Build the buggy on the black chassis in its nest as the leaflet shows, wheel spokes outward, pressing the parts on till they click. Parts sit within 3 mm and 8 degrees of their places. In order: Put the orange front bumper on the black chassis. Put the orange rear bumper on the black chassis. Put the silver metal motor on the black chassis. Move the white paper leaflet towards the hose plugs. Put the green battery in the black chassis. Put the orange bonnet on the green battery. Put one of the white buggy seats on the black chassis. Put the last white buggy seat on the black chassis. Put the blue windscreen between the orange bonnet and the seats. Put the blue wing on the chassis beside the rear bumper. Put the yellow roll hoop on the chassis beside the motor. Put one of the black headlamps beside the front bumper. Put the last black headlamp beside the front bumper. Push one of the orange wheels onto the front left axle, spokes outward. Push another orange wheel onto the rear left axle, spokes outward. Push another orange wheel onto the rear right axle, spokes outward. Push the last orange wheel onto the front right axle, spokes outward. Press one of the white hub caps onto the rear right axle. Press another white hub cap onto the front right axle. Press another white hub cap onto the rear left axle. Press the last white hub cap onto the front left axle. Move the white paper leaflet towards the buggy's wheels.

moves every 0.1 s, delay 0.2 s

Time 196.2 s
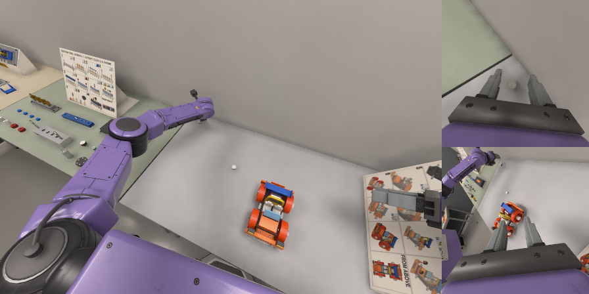C552 R607600297443562554582551527037e623581186 L469652431476571566594500534057e438585329

R581469482496533499500
R582479476497531499500
R581491471498526500500
R578501467499522500500
R570511467500516500500
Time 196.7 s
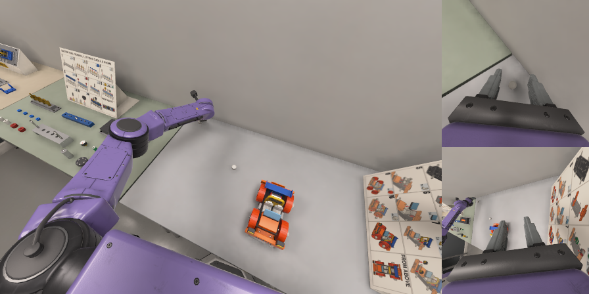C552 R645585288479568570583550476037e621581182 L469652431476571567594500534057e437585329

R559518470500510499500
R544519476500505499500
R530516482500503499500
R516509490
hold
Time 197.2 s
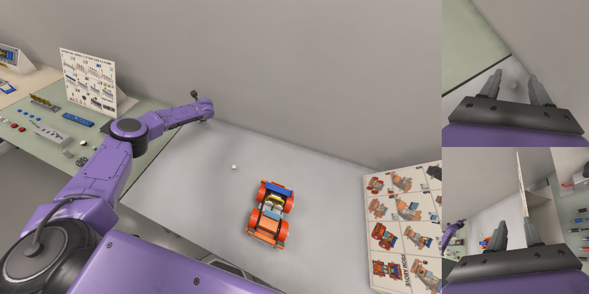C552 R669591276489568572579550464037e619582180 L469652431476571567594500534057e437585329

hold
hold
R500500500
hold
L500503500500500500478
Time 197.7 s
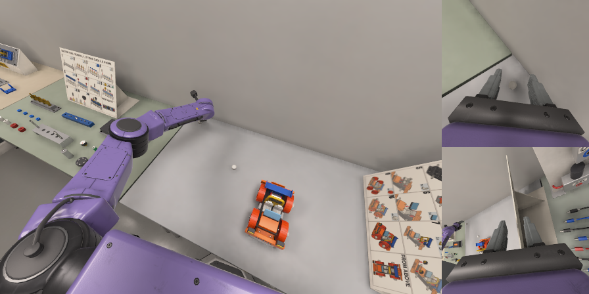C552 R671592275491568572579550463037e619583180 L469652431476571567594500534057e437585329

L500509500
L499516500
L499522500
L500523500
L500519500
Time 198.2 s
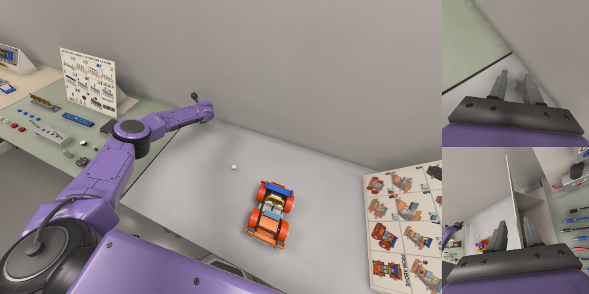C552 R672592275491568572579550463037e619583180 L469658431476571566594500534035e440587329

L499512500
L500505500
L500502500500500500465
hold
hold
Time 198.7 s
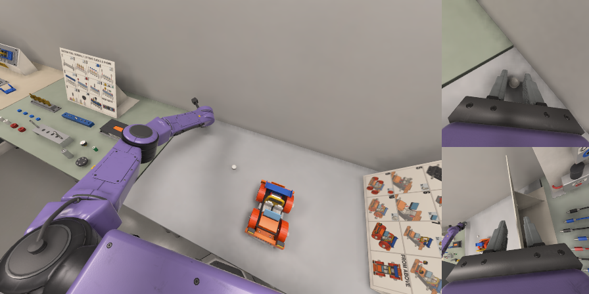C552 R672592275491568572579550463037e619583180 L469662431476571567594500534023e443590328

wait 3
L500488499
L502477495498499499500
L511474474490494496500e480482503
L522481449480489491500e482484503
L532489429473485488500e485488501
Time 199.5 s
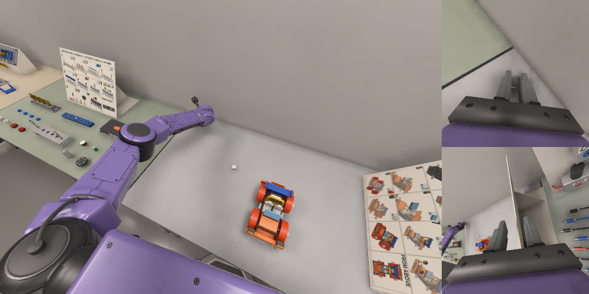C552 R671592274491568572579550463037e619583180 L470658430476572566594500535020e439586329

L536493421470484485500e487491500
L539497418469483483500
L540499418470483482500
L541500418471483480500
L541500418472483479500e483504496
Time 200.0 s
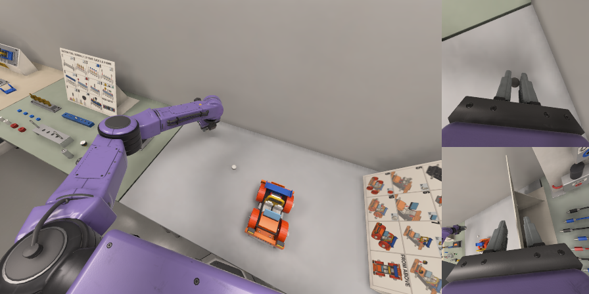C552 R671593275491568572579550463037e619583180 L484654399484595527583498555020e431582329

L542499419473483477500e479509494
L543499419474483476500e476513492
L544499420476483474500e474515490
L545499421478483473500e472520487
L546500423480484472500e473523485
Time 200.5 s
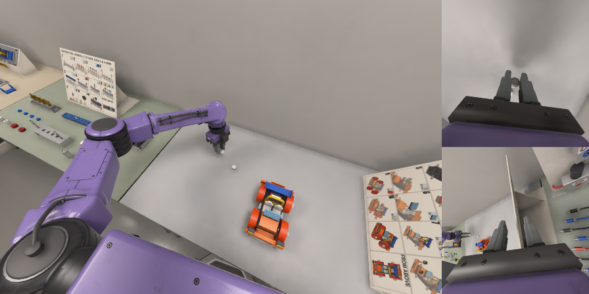C552 R672593275491568572579550463037e619583180 L503653363515598488566499575020e422585327

L545500426482484473500e476527483
L543502434485486475500
L538503444488488478500
L533504460492492485500
L526503475496496492500
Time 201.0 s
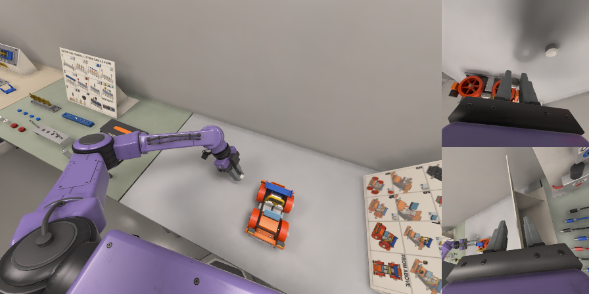C552 R672592275491568572579550463037e619583180 L522654331556578472545500589020e413595320

L517502488
hold
hold
hold
hold
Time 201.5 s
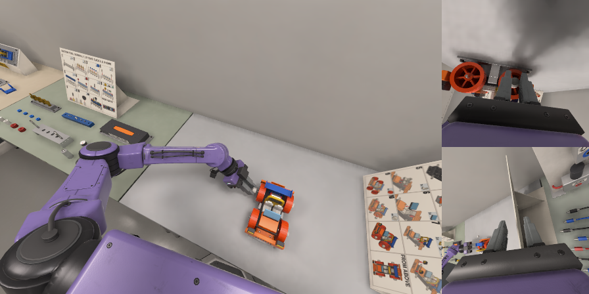C552 R671593275491568572579550463037e619583180 L531655322564571471541500591020e415598320

hold
L502501500
L503501499
L504501498
L505500498
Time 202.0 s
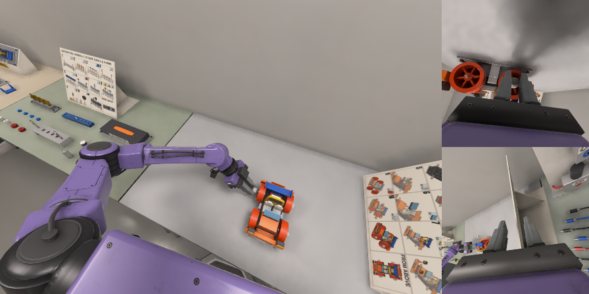C552 R671593275491568572579550463037e619583180 L531655322564571471541500591020e416598320

L506500497
L508500496e506504501
L508501496
L508502496
L509503495
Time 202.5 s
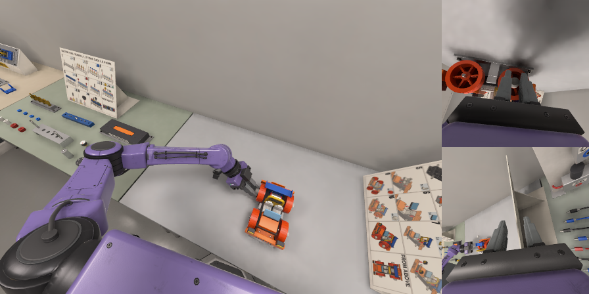C552 R672592275491568572579550463037e619583180 L534655321564571471541500591020e418599321

L510504494
hold
R504502498 L508504494
L505503495
L502501497
L499501498
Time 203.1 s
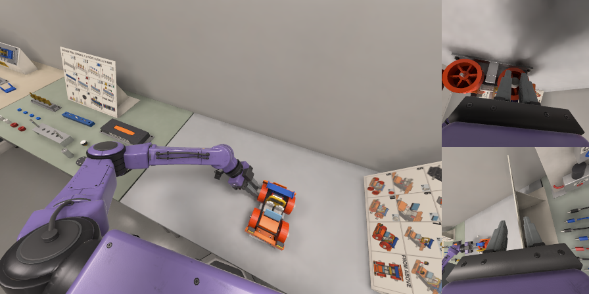C552 R672592274491568572579549463037e620583180 L536655320565571472541499591020e420599321

L498500499
R500500500 L498500499
hold
hold
R499499501 L499500500
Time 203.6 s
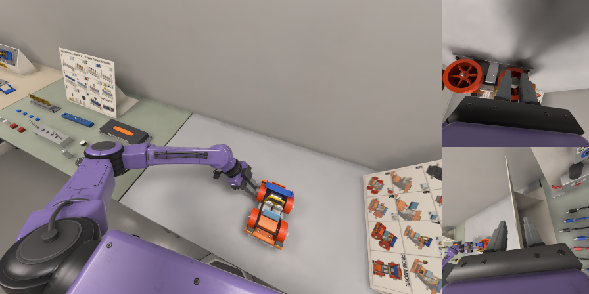C552 R672592274491568572579550463037e619582180 L534655321564571471541500591020e418599321

hold
hold
R500500499e500496499
hold
L500500500
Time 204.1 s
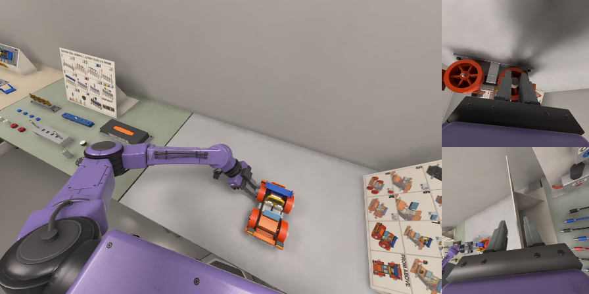C552 R671592275491568572579550463037e619582180 L534655320564571471541500591020e418599321

L500500500
L500500500500500500510
L500500500500500500507
hold
hold
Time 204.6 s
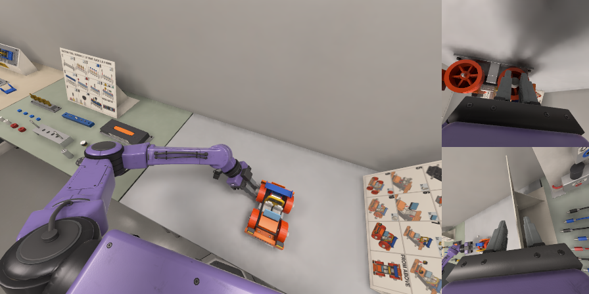C552 R672593274491568572579550463037e619582180 L534655320564571471541500591030e418599321

hold
hold
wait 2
L488500505
L477498513500497501500e480497493
L470490528501483504500e471486492
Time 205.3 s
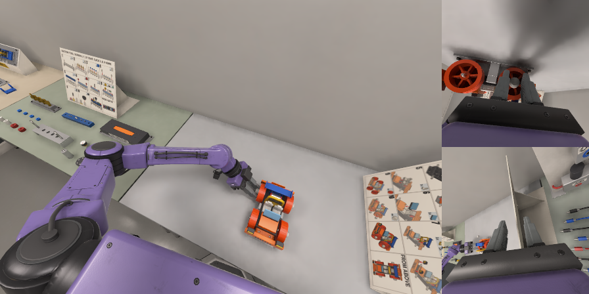C552 R672593274491568572579550463037e619582180 L534655320564571471541500591027e417599321

L471482539502468508500e472476495
L477479547502455512500e481472500
L483483547500449514530e495478505
L487488547498445515500e510485510
L488492547496444515500e521489514
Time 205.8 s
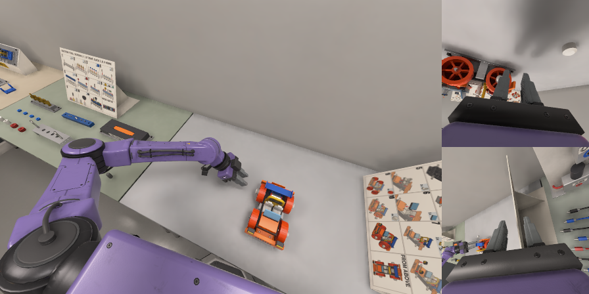C552 R672592275491568572579550463037e619582180 L523650335562578498502501600027e408590319

R500500501 L488498543495447513500e528493515
L489504537494453511500e531496514
L492514524495467507500
L496520512497482504500
L499518503
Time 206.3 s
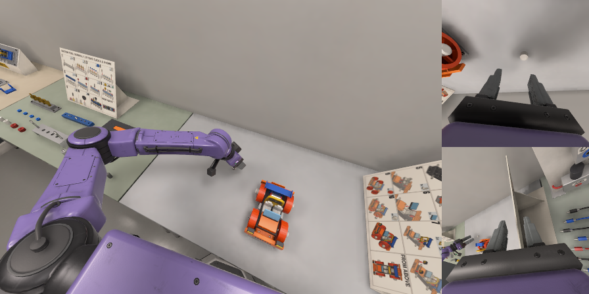C552 R672593275491568572579550463037e619582180 L517648354532589531430501571057e418587325

L500510500
hold
hold
hold
L500506500500500500478
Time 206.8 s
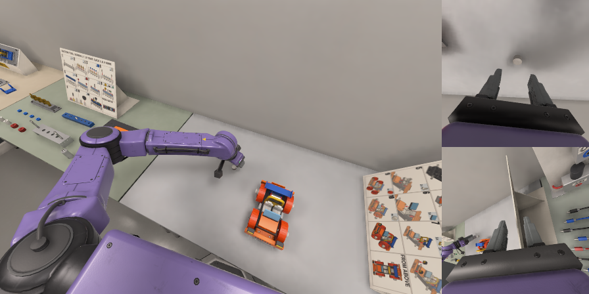C552 R672593275491568572579550463037e619582180 L516654356527591532423500564057e420589325

L499512500
L499520499
L499522500e503511498
L500521499e503511498
L500516500e502510498
hold
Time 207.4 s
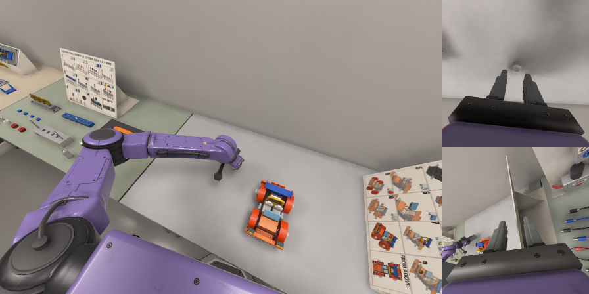C552 R672593275491568572579550463037e619582180 L516661355527591532423500564035e421592324

L500504499500500500465
L500500500
hold
hold
hold
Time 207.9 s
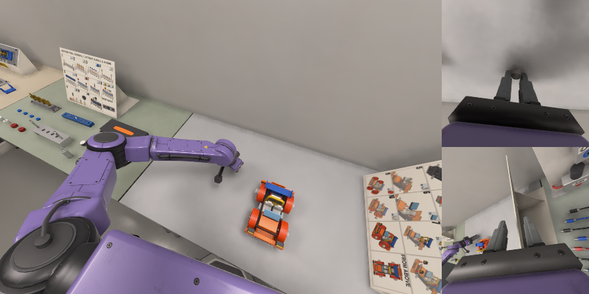C552 R672592275491568572579550463037e619582180 L516663355527591532423500564020e421593324

hold
L500488500
L499477497498497501500
L495474484489485507500
L491481469479472513500
L490489457470462515500e530485511
L491493453465458514500e526488508
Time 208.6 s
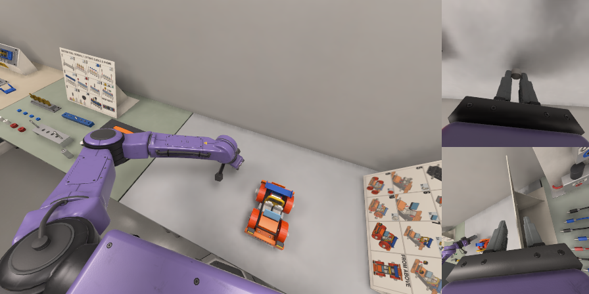C552 R672592275491568572579550463037e619582180 L515657352521594528417501556020e424588326

L493496450462457510500e515494504
L494497449461457505500e501500500
L497498449461457499500e484509495
L500498450462457493500
L503498451463457488500
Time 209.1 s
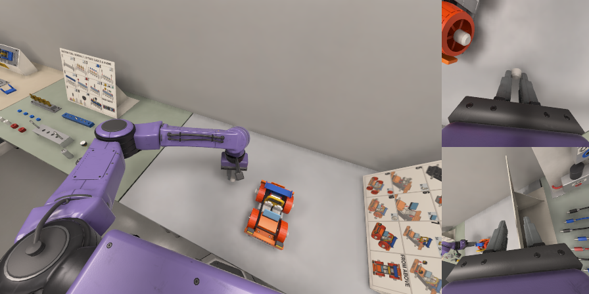C552 R671593275491568572579550463037e619582180 L512654329504597474401501487020e428586328

L505498452464456484500e447524474
L507499454467456479500e441528464
L508500457471457475500e440528456
L510502463476460474500e447525454
L512503468482465476500e460523457
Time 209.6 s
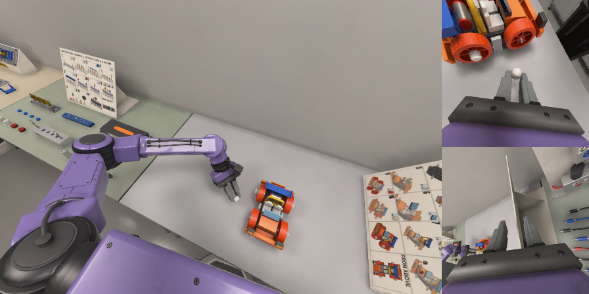C552 R672593275491568572579550463037e619582180 L514653310548570447426500433020e406596316

L515505477489476483500e481519473
L517505484e497515488
L514503492498496497500e505509499
Le504504501
hold
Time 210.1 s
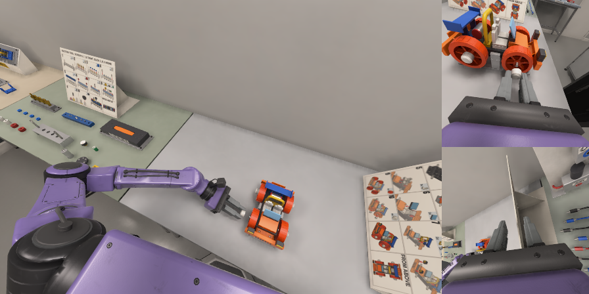C552 R672592275491568572579550463037e619582180 L521655298582542461458500409020e398604306

hold
L499500499
hold
hold
L500501500
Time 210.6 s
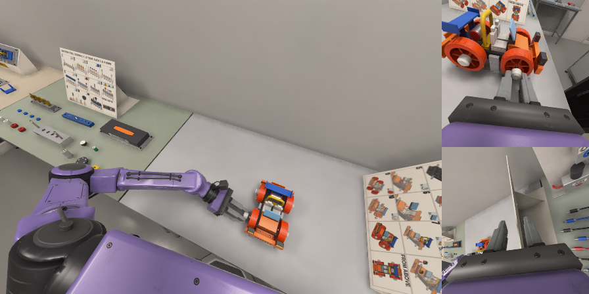C552 R672592275491568572579550463037e619582180 L521655298582542461458499409020e398604306

hold
hold
hold
L501499499
L502499499501499500500
L503499498
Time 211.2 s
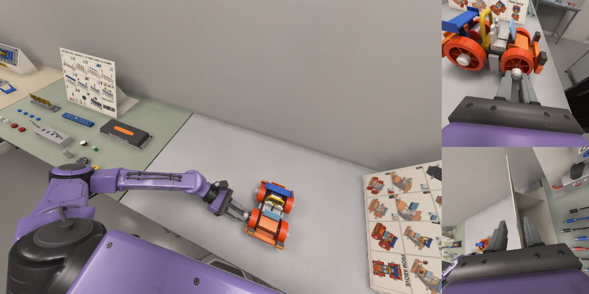C552 R672592275491568572579550463037e619582180 L521655297582542461458499409020e398604306

L504499498
L506500497
L508500497
L509501496
L509501496
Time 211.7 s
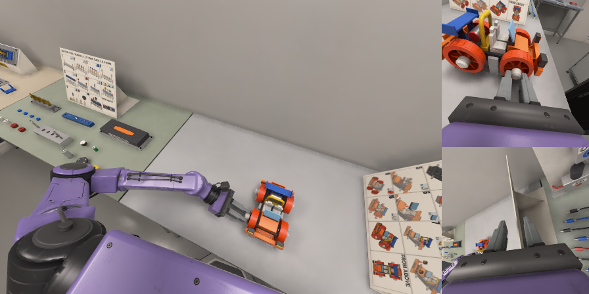C552 R672592275491568572579550463037e619582180 L523655297582543463459500409020e400604307

L509502496
L510502496
L510502495
L509502496
R504502499 L506502498
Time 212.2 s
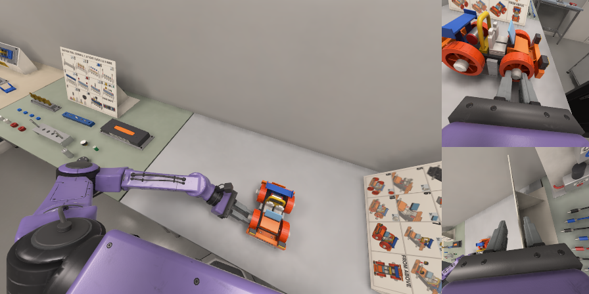C552 R672592275491568572579549463037e620582180 L526655296583542463459500409020e402605308

R504502498 L502501499
L500500500
R502501500 L499500501
R500500501 L499500501
hold
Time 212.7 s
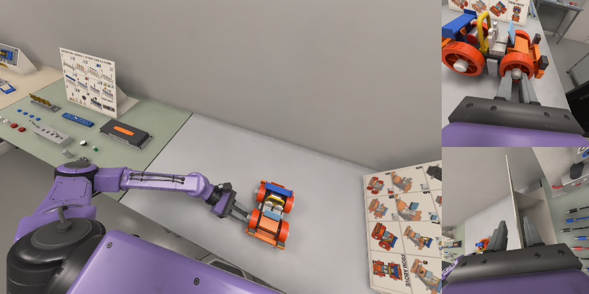C552 R672592274491568572578550463037e619582180 L524655296582543463459500409020e400604308

hold
hold
R500500501
R500500500
L498500501
L498500502
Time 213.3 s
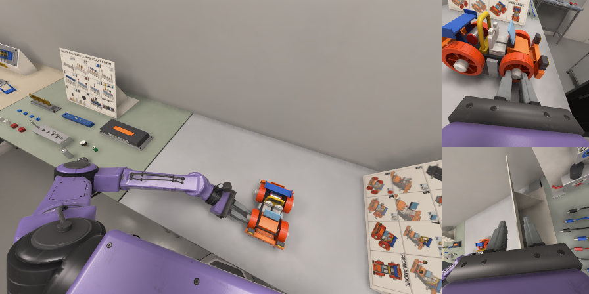C552 R672592275491568572579550463037e619582180 L524655296582543463459500409020e400604308

hold
hold
hold
L499500501500500500510
L499500501500500500507
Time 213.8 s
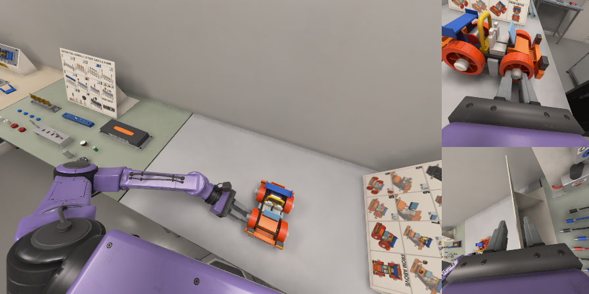C552 R672593275491568572579550463037e619582180 L524655297582543462458500409020e400604308

hold
hold
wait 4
L500500499
hold
hold
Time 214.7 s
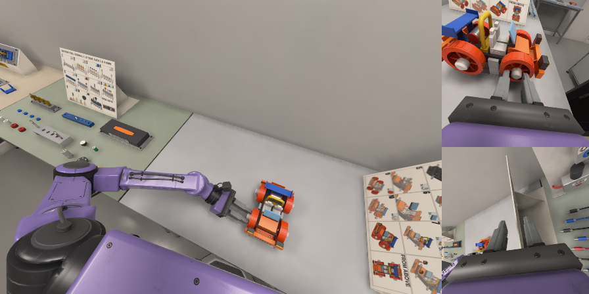C552 R672592275491568572579550463037e619582180 L524655297582543462458500409027e400604307

hold
R498506504 L489499505
R496512508 L476498509
R493521513 L456491510e466481478
R491526516 L442483506e456469469
R490528518 L430478500e451456461
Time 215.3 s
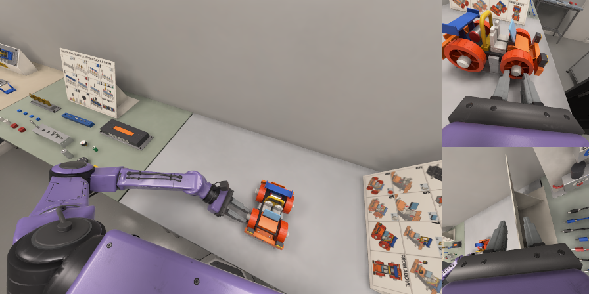C552 R671595276491568572579550463037e619583180 L519654298582543463459500409027e394601304

R491526517 L425477495499501500540
R493521514 L422478492499501500540
R495515510 L422478491499501499540
R497508506 L422479490500501499527
R499504502500500500464 L422480490e489437454
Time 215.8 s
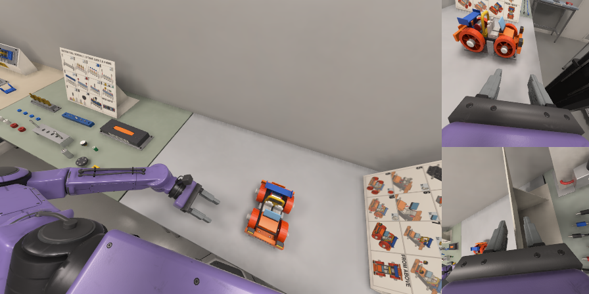C552 R667607284491568572579550463037e619584181 L483644298582543463459500409081e375576285

L422481490
L421481490
R500500500 L422481490
L423481491
L429483491
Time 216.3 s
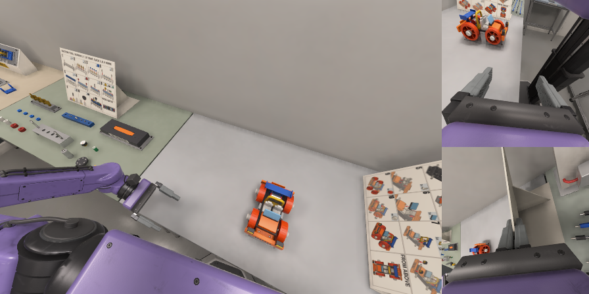C552 R667608285491568572579550463007e619584181 L452636294582543463459501409094e373551264

L437486492
L452490493e506486492
L465493495
L481496497
L492498499499500500500
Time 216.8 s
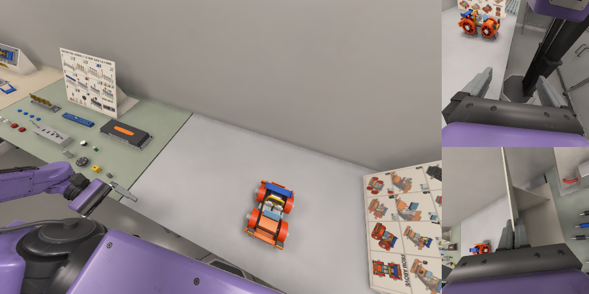C552 R667608285491568572579550463007e619584181 L424629290582543463459501409094e376542256

L498500499
hold
hold
R500496500
R500491500
